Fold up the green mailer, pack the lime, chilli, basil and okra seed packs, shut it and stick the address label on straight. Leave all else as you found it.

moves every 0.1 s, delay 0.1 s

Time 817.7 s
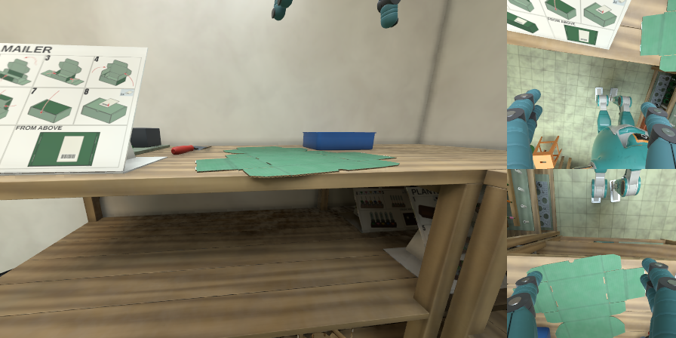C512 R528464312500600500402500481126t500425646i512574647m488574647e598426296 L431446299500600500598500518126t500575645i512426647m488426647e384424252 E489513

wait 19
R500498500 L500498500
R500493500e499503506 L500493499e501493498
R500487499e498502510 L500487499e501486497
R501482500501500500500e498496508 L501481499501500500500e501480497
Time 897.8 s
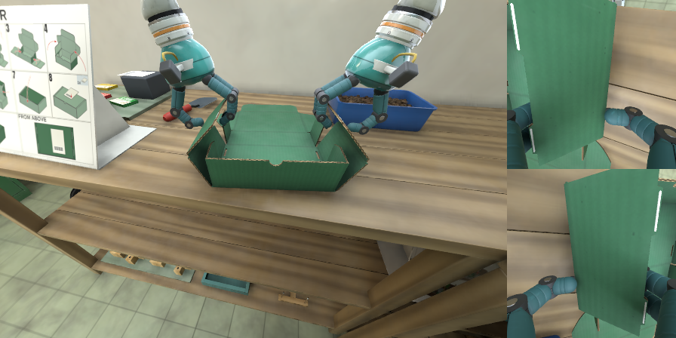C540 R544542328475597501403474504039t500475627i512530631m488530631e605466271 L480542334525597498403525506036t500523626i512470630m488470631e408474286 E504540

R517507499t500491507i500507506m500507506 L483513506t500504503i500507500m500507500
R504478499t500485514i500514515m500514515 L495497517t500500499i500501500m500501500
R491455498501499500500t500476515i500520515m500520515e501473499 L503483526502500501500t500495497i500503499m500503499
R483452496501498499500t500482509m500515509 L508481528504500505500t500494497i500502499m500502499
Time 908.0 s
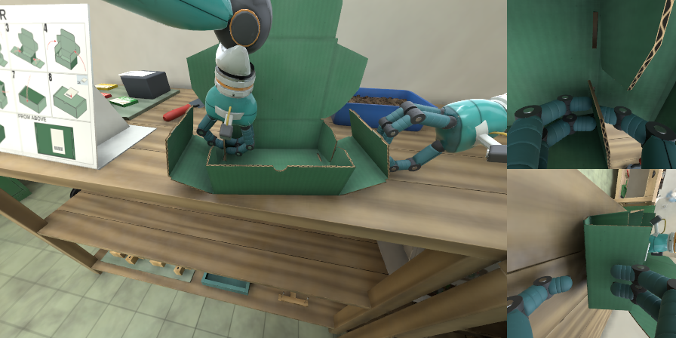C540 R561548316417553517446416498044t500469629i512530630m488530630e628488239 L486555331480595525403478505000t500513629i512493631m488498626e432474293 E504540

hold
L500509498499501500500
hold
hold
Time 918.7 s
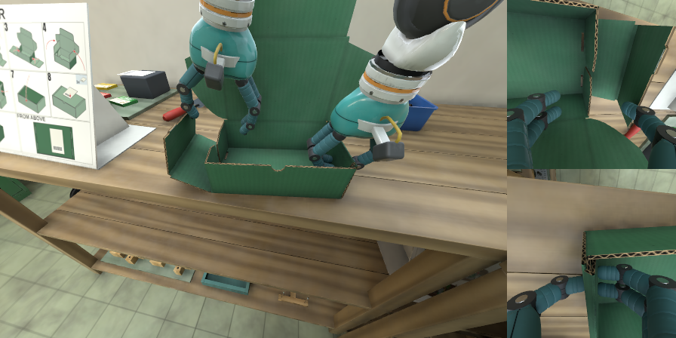C540 R539552310498598521400497505009t500487628i512513630m488513631e601459273 L486533326480594527403478505081t500550645i512451646m488452646e427461292 E504540

L516496496495498486500
L521501500496499486500
L524504501496499486500
L525505501495499486500
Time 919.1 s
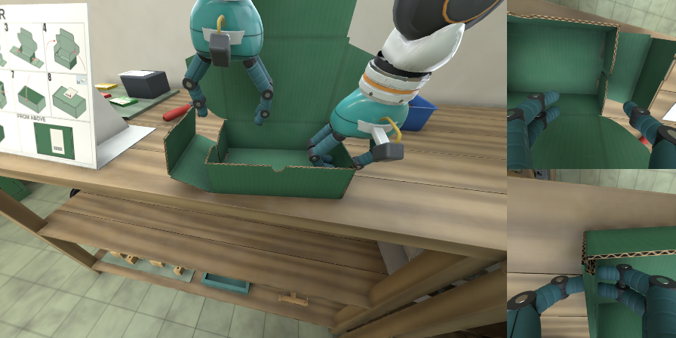C540 R539553310498598521400497505009t500487628i512513630m488513631e601459273 L493530324497598521400496504083t500551646i512450647m488450647e423462292 E504540

L525506501495498485500
L525506501496498485500
L525506502496499486500
L526506501496499486500
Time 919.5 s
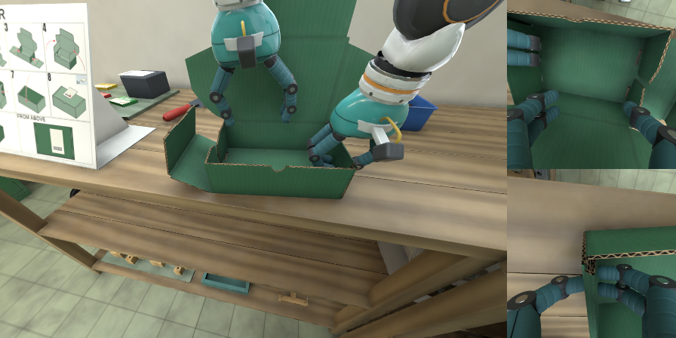C540 R539552310498598521400497505009t500487628i512513630m488513631e601459273 L503532324515598515401515501083t500551646i512450647m488450647e423468292 E504540

L527507500496499485500
L527508500496499485500
Rt500513493 L527510499496498486500e505518498
L526512498496498487500e506518498
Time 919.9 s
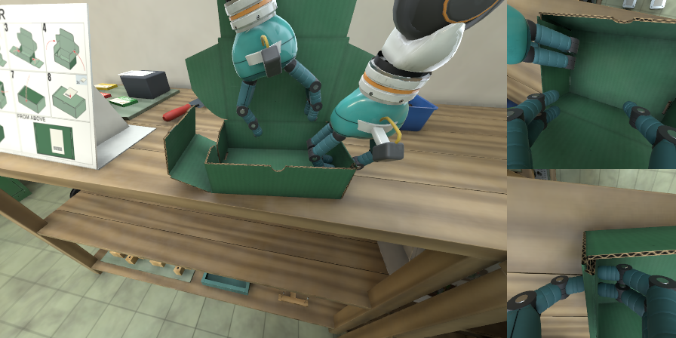C540 R539552310498598521400497505009t500487628i512513630m488513631e601459273 L516535324538592509408538498083t500551646i512450647m488450647e425476291 E504540

L525511498497499491500
L521508498
L513504498
L505502499
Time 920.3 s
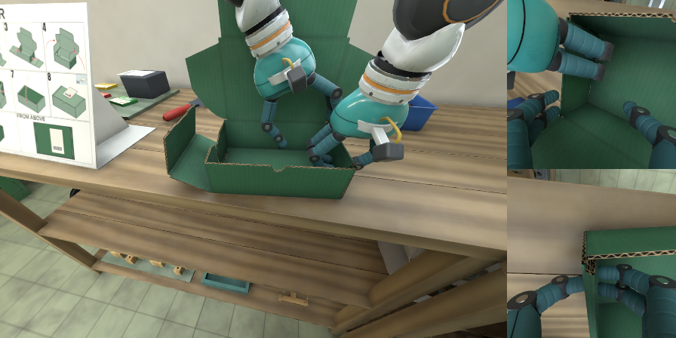C540 R539553310498598521400497505009t500488628i512514630m488513631e601459273 L526538323549587506413549494083t500551646i512450647m488450647e430482291 E504540

hold
hold
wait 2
L499500501
L499499501
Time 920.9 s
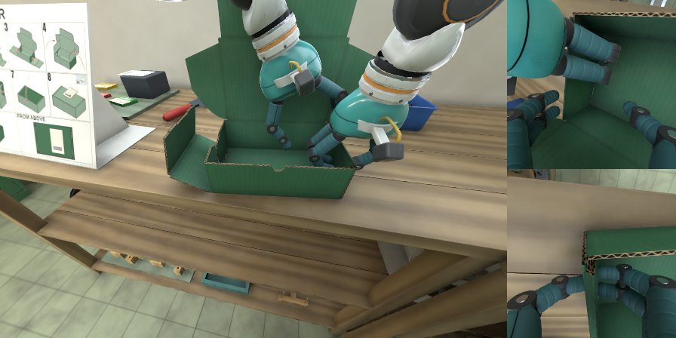C540 R539552310498598521400497505009t500488628i512514630m488513631e601459273 L528539323549587506413549495083t500551646i512450647m488450647e431482291 E504540

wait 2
Ri500487492
hold
L500503500501500500500
L500509499
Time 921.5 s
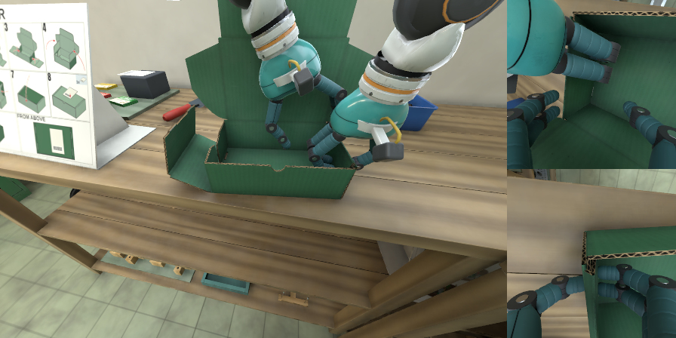C540 R539553310498598521400497505009t500488628i512514630m488513631e601459273 L528539323549587506413549494083t500551646i512450647m488450647e431482291 E504540

L500513498
L500512499
R500501500500500498500 L500510500
R500502500499500495500 L499513500500500500500
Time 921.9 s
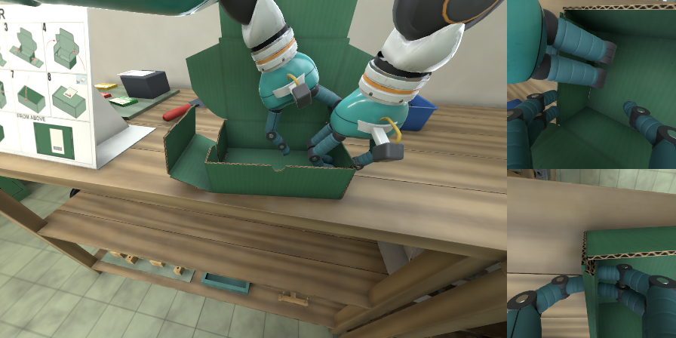C540 R539553310498598521400497505009t500488628i512513630m488513631e601459273 L528542323549587507413550495084t500551646i512450646m488450647e431484290 E504540

R499503500499500491500 L498516500
R499505500499500489500 L497518500i500504501
R498505500499500489500 L497518500i500507502m500505502
R498506499499500490500 L497519500i500510502m500508502
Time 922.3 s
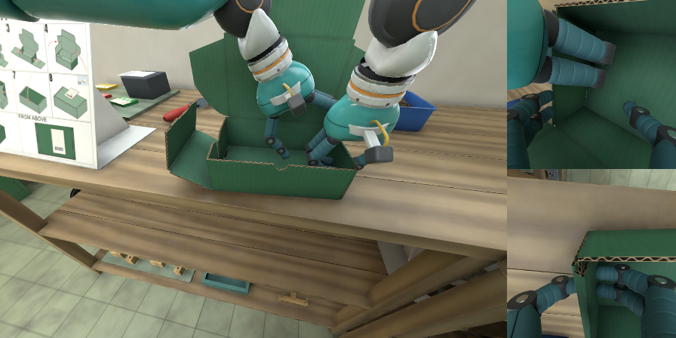C540 R540554310509597521401508506006t500488628i512511629m488510630e596460276 L528545323553585507415553496089t500551646i512443645m488445645e429487290 E504540

R498506499499500492500i500491495m500491495 L497519500i500513502m500510503
R498506499499499494500 L498520501i500516502m500512503
L499519500i500518503m500514503
L499519500i500521503m500517503
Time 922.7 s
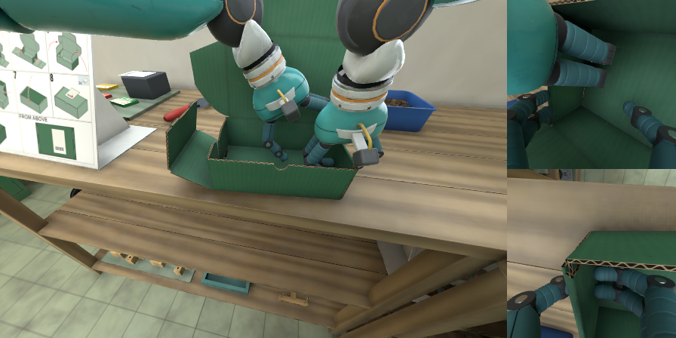C540 R541554311520596520402519506006t500487628i512510628m488509629e590460279 L527546324555583508417555496093t500551646i512440645m488442645e428489289 E504540

R499506499499500499500t500514492i500492496m500491495 L499518500i500523503m500519503
Li500525503m500521503
R499505499499499502500 L500512500i500526502m500522503
R499502499500499508500 L501503500i500527502m500523502
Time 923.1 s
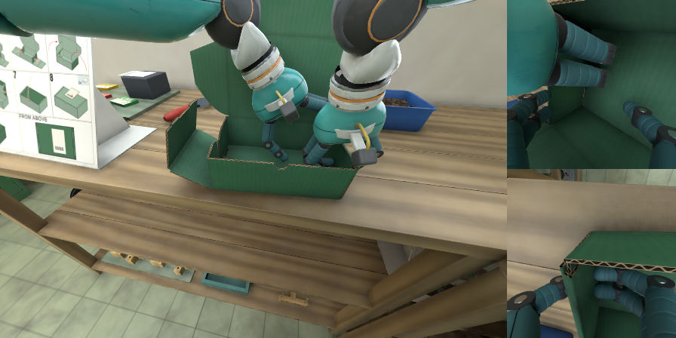C540 R540554311521596520402521506006t500487627i512510628m488509629e589460280 L527546324556582508418557496092t500551646i512441645m488442646e427489289 E504540

R500500499500500513500 L503495500i500526501m500523501
R500498499501500515500 L503489500i500522500e512482507
R499497499501500512500 L500488499
R500498500t500512494i500489494m500487492 L498493500i500511499m500509499
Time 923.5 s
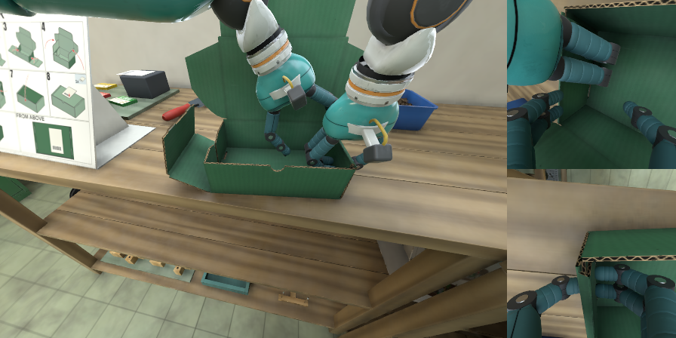C540 R539553310505598520400504506005t500489626i512511629m488511630e598460275 L528542323552585507415553495076t500551646i512459647m488457648e428485290 E504540

Li500496500m500493499
Li500485501m500486500
Li500483500m500486500
Li500487500m500490500
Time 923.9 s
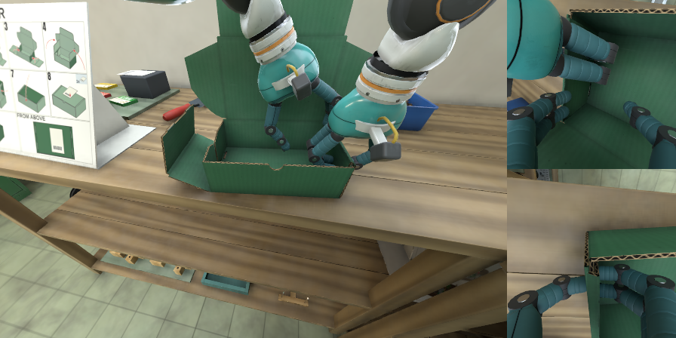C540 R539552310500598521400499506004t500490627i512511629m488511630e601460273 L528540323550586507414550495069t500551646i512466647m488463647e430482291 E504540

Rt500512494i500488493m500485491 Li500493499
R501502499 L500502499
hold
hold
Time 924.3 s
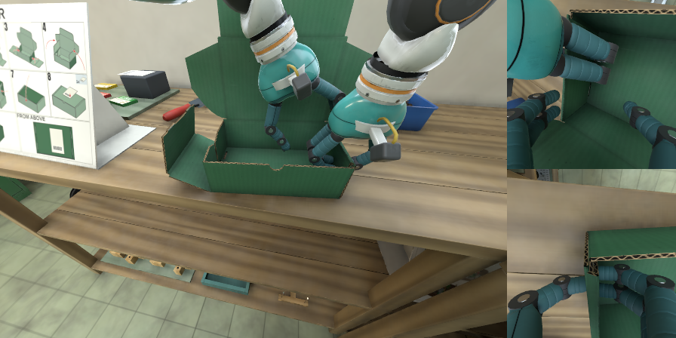C540 R539553310500598521400499506004t500490627i512511629m488511630e600460273 L528540323549587507413550495083t500551646i512451647m488450647e430482291 E504540

R500501499 L500502500
hold
R500501499500500501500 L500502500
R500501500500500502500 L501505500
R500501500500500502500 L501508500
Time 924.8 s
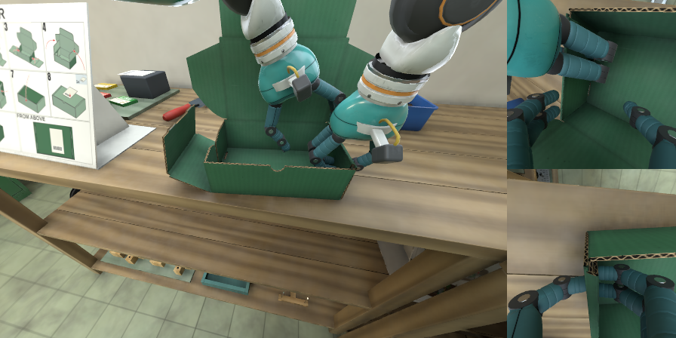C540 R540553310500598521400499506004t500490627i512511630m488511631e601460273 L528540323549587507413550495084t500551646i512450646m488450647e430483291 E504540

L500510499
L500510500
R499502500500500497500t500512494i500488491m500485490e492497504 L499512500
R499504500499500493500 L498515500499499500500m500501500
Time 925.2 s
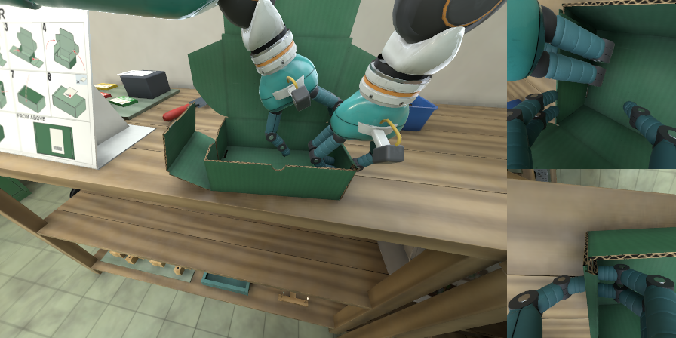C540 R540553310499598521400498506004t500490628i512511630m488510630e602460273 L528543323550586507414551495085t500551646i512448646m488449647e430485290 E504540

R499505500499500490500 L497517500i500503501
R499507500499500489500 L497519500499500502500i500505502m500504501
R500509499499499489500 L497520500i500508502m500507501
R501509499498499490500 L497520500i500511502m500509502
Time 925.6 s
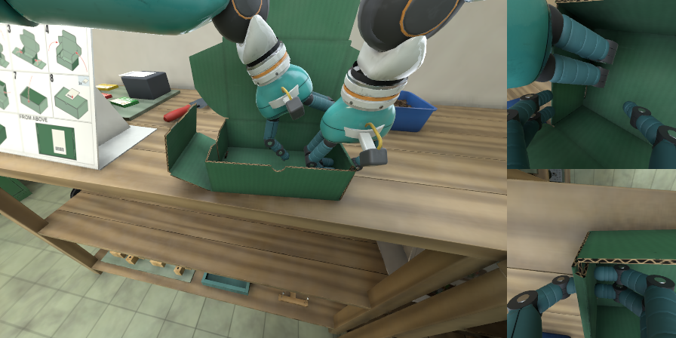C540 R540554310513597521401512506005t500488628i512510628m488509629e595460277 L528546324554584508416554495091t500551646i512442645m488443645e429487289 E504540

R501509499498500493500i500489494m500488492 L497520500i500514502m500512503
R501509499499500495500t500515491i500490497m500489495 L497520500i500517502m500514503
Li500520502m500516503
R502509499 Li500523502m500518503
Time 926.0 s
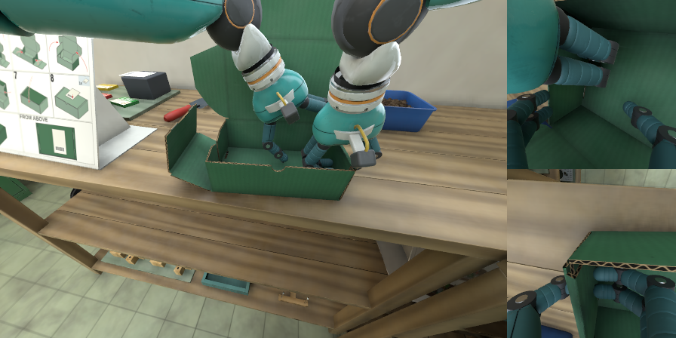C540 R540554311521596521402520506006t500487628i512510627m488509629e589460279 L527547324556583508417556496093t500551646i512439645m488441644e427489289 E504540

Li500525502m500520504
Li500526502m500521504
Li500527502m500522504
Li500528501m500523503
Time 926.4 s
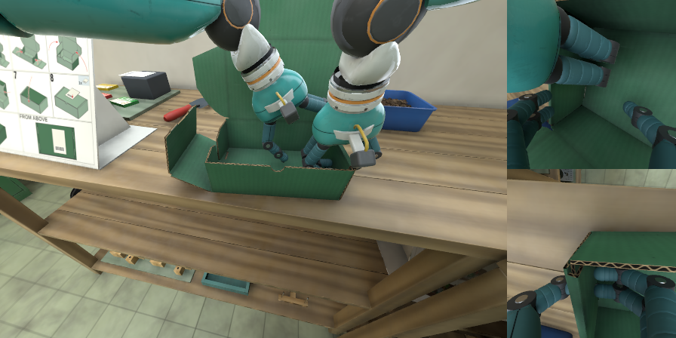C540 R540554311521596521402520506006t500487628i512511628m488510629e589460280 L527546324556582508418557496091t500551646i512441645m488443645e427489289 E504540

Li500529501m500523503
Li500529500m500523502
Li500529500m500524502
Li500530499
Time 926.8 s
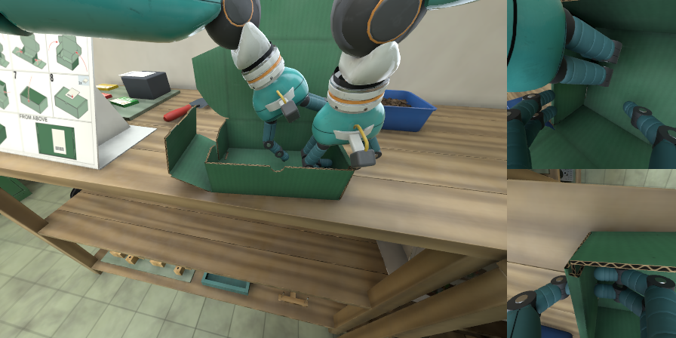C540 R540554311521596521402520506006t500487627i512511628m488510629e589460280 L528546324557582508418557496087t500551646i512446646m488447646e427489289 E504540

Li500530499m500524501
Li500530499m500524501
L496523499i500530499
L495524499i500530499m500524501
L495525499i500530499
Li500531499
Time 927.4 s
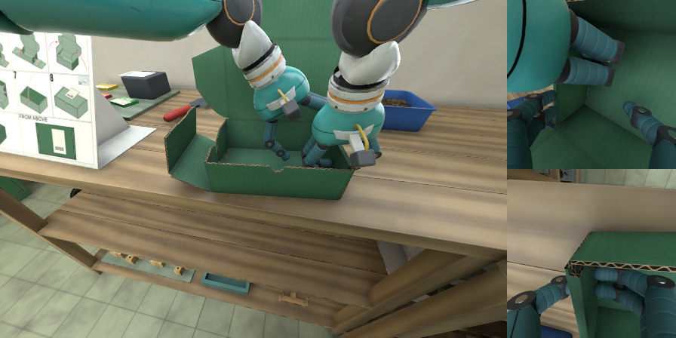C540 R540554311521596521402520506006t500487627i512511628m488510630e589460280 L528545324557582509418557496085t500551646i512447646m488448646e427489289 E504540

R502508499499500500500 L495523499i500531498m500524500
R502506499499500505500 L497513499i500532498m500525500
R502504499500499511500 L498502499
R502502499500499514500 L499493499
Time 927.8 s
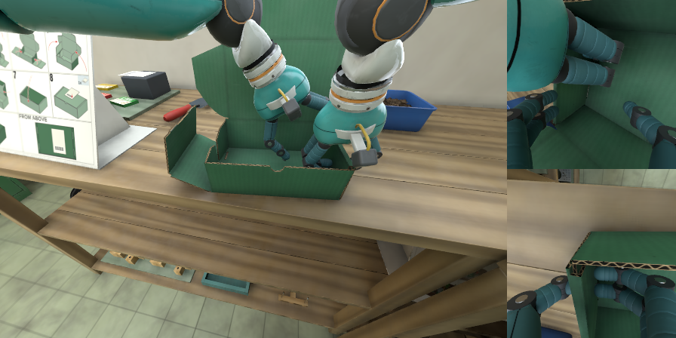C540 R540554310517596520402516506006t500488627i512511629m488510630e591460279 L528545324556582508418557495084t500551646i512449646m488450647e427488289 E504540

R502501499500500513500i500489494m500487493 L498490499m500519499
R501501500500500508500 L497494500i500517498m500506500
Li500490501m500485500
R500502500500500500500 Li500477502m500480500
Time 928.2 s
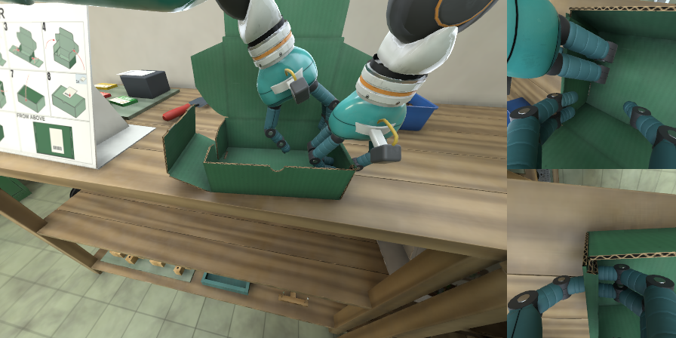C540 R540553310501598521400499506004t500489628i512511630m488510631e601460273 L528541323551586507414551495061t500551646i512475645m488471647e429484290 E504540

Li500476501m500483499
L500503499i500484500
hold
Li500496500
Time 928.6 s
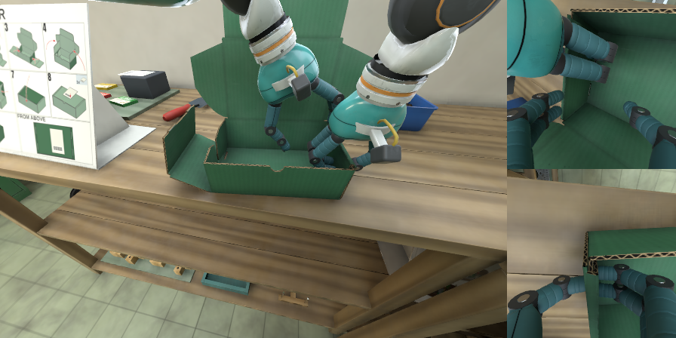C540 R540553310500598521400499506004t500489628i512511630m488510631e601460273 L528540323550586507414550495079t500551646i512456647m488453647e430483290 E504540

R500503498 L500504499
R500504498 L500505499
hold
hold
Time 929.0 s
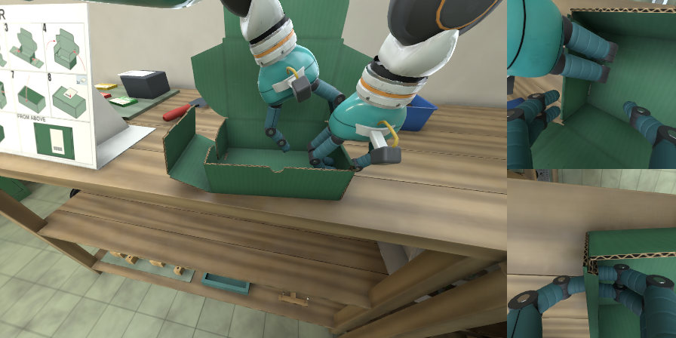C540 R540554310500598521400499506004t500489628i512511630m488510631e601460273 L528540323550586507414550495083t500551646i512450647m488451646e430484290 E504540

hold
Rt500509495i500492495m500490494
Rt500503499i500497499m500497499
Rt500499500i500501500m500501500
Rt500498500i500502500m500502500
Rt500496500i500504500m500503500
Rt500495500i500505500m500505500
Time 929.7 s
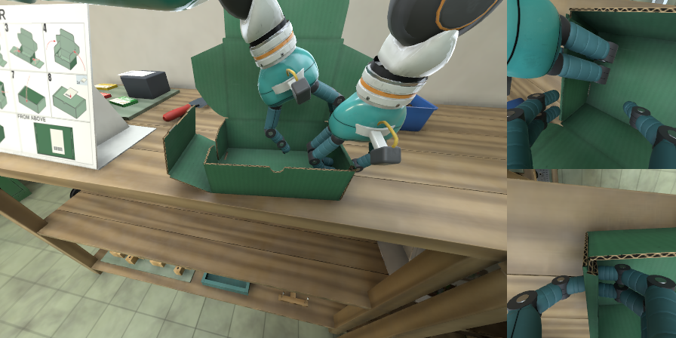C540 R540554310500598521400499506007t500488628i512512630m488512631e601461273 L528541323550586507414550495083t500551646i512450647m488451646e430484290 E504540

Rt500493501i500506500m500507499
R500501500i500506500m500506499
Ri500505501m500504500
Rt500499501m500501501
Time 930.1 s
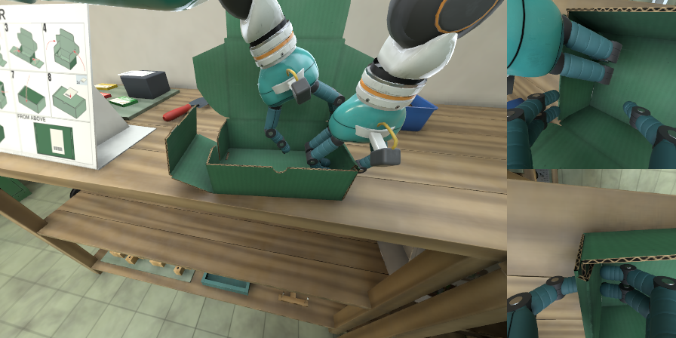C540 R540554309500598521400499506020t500481628i512518630m488518630e601461273 L528541323550586507414550495083t500551646i512450647m488451646e430484290 E504540

Rm500499501
hold
Ri500499500
Ri500497500 L500501500
Rm500499499
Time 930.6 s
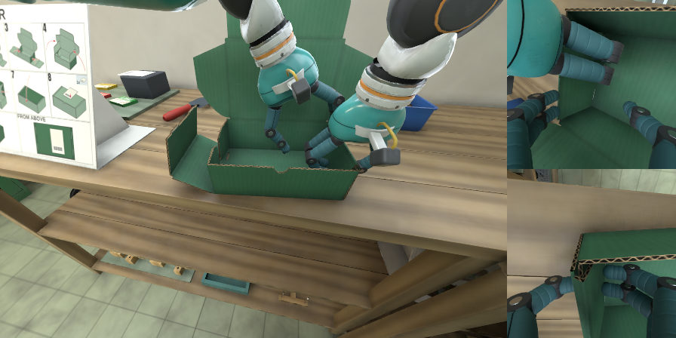C540 R540554309500598521400499506022t500480629i512520631m488519631e601461273 L528541323550586507414550495083t500551646i512450647m488451646e430484290 E504540

hold
Rt500501499i500499499m500498499
R500500500t500503499i500498499m500497499
R500499501t500504498i500497498m500496499
R500499501m500497499
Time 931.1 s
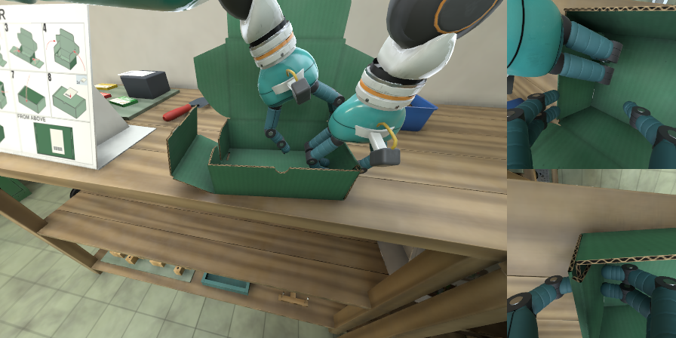C540 R540554309500598521400499506021t500481629i512519630m488517630e601461273 L528541323550586507414550495083t500551646i512450647m488451646e430484290 E504540

Rt500503499i500498499m500497499
Rt500501500i500499500
Ri500500501m500499500
Rt500504498i500497499m500496498
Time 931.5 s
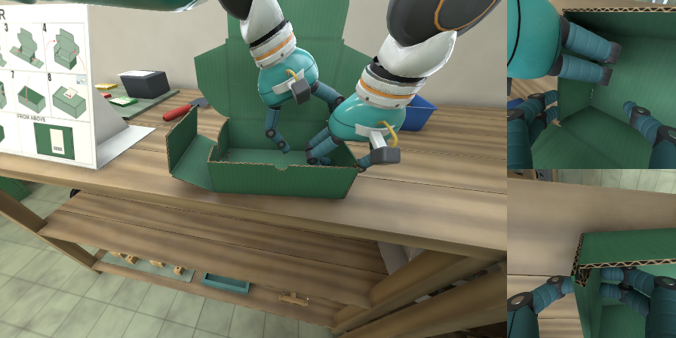C540 R540554310500598521400499506017t500483628i512517630m488516630e601461273 L528541323550586507414550495083t500551646i512450647m488451646e430484290 E504540

Rt500510495i500492497m500491496
Rt500515491i500488494m500487493
Rt500512493
Rt500510496i500491496m500489495
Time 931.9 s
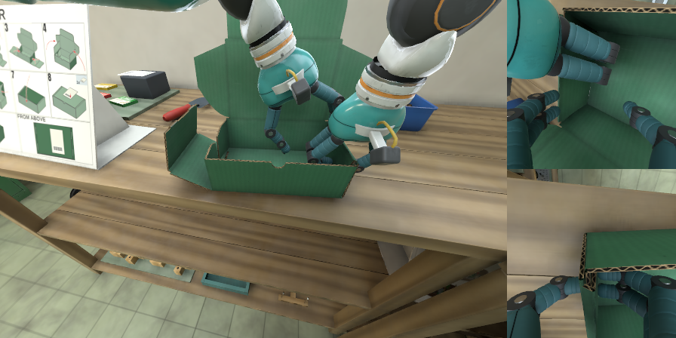C540 R540554310500598521400499506007t500488626i512513628m488512628e601461273 L528541323550586507414550495083t500551646i512450647m488451646e430484290 E504540

Ri500491497m500489495
Rt500510496m500488495
Rt500511495i500490496m500487494
Ri500489495m500486493
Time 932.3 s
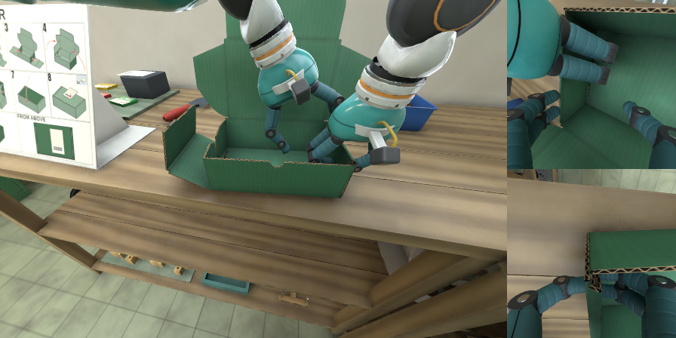C540 R540554310500598521400499506005t500490626i512511629m488511629e600461273 L528541323550586507414550495083t500551646i512450647m488451646e430484290 E504540

hold
Rt500513494i500488494m500486492 L500501500
R500500500500500501500 L501503500
R500500500500500502500 L501506500
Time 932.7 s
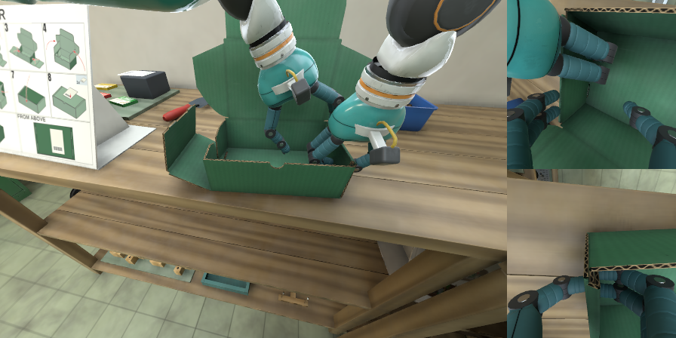C540 R540554310500598521400499506004t500490628i512511630m488511630e600461273 L528541323550586507414550495083t500551646i512450647m488451646e430484290 E504540

Rm500485491 L501508500
R500501500500500500500 L500509500
R500502500500500496500 L499512500
R500503500499500493500 L498515501i500503500
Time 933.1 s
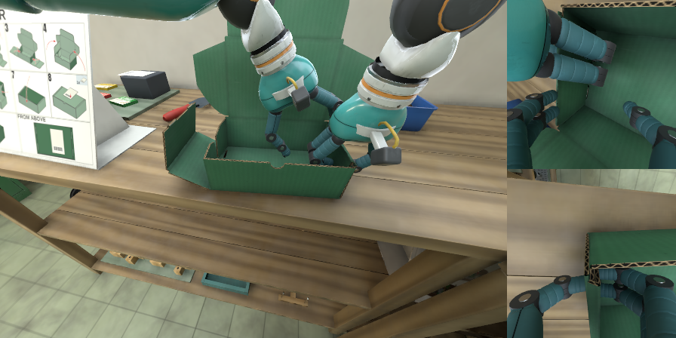C540 R540554310499598521400498506004t500490628i512511631m488511631e601461273 L528543323550586507414551495085t500551646i512448646m488449646e430486290 E504540

R499504500499500490500 L497517501
R500505500499500489500 L496519501i500507501m500505502e503503500
R500507500499500489500 L496520501e504503501
R501508500498500491500 L497522501i500512502m500510504
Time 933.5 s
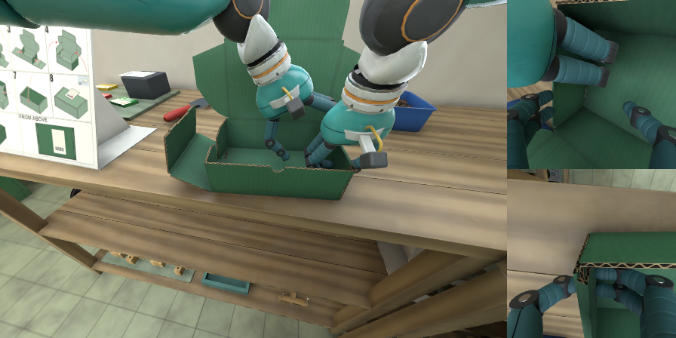C540 R540555310512597521401511506004t500489629i512511630m488510630e595461277 L528546323553584508416554496090t500551646i512443645m488443644e429488289 E504540

R501508500498500493500t500514491i500489494 L497522501i500514502m500512504
L496520501i500518503m500518504
Rt500516490i500489494m500488494 Li500522502m500524503
Lt500494501i500515503m500516504
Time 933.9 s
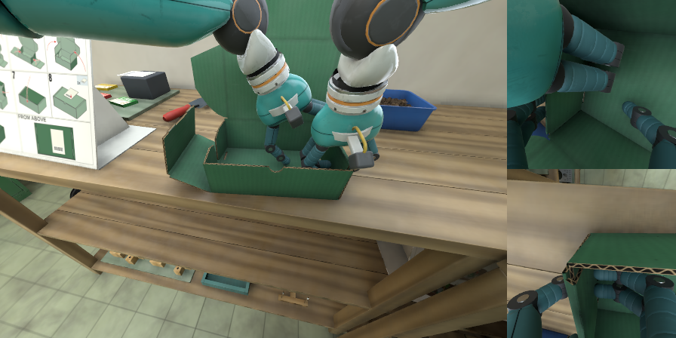C540 R539555310520596520402519506005t500488629i512510629m488509629e589461279 L528548323554584507416554496095t500550645i512438645m488435645e429489289 E504540

Lt500482499i500522502m500523503
Lt500473497i500529502m500530503
L492511502499499503500m500531502
L491508503i500525501
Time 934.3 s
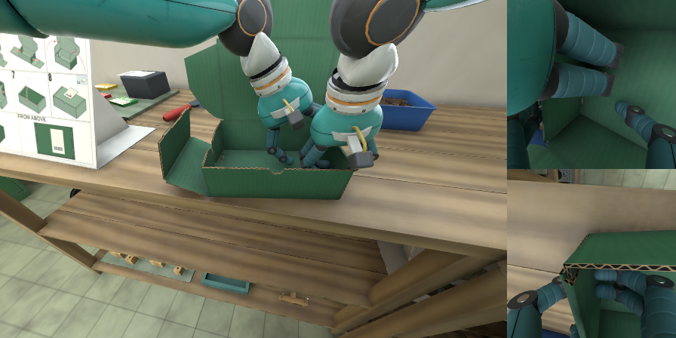C540 R539555310520596520402519506005t500488628i512510629m488510629e589461279 L529550323552585507415552495076t500535645i512443646m488440646e430489289 E504540

R506507500500501497500 Lt500488495i500528497m500528497
Re497500501 Lt500527503i500499500m500500499
Li500497500
Li500495500m500496500
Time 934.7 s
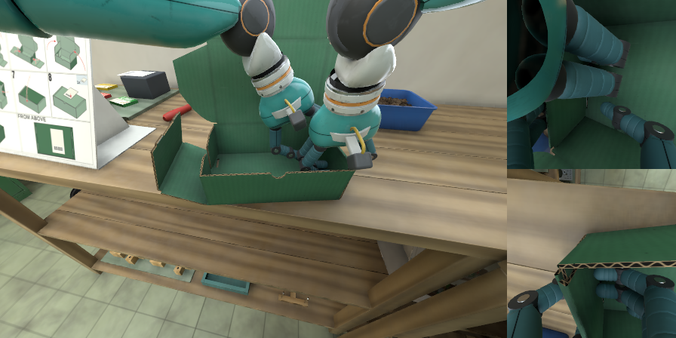C540 R538555310520596521402520504006t500488629i512511629m488512629e588460280 L529550323551586507414551495049t500520641i512454646m488453647e431489289 E504540

Lt500516500
Lt500519500m500503501
Lt500522500i500504501m500504501
Lt500524499m500505500
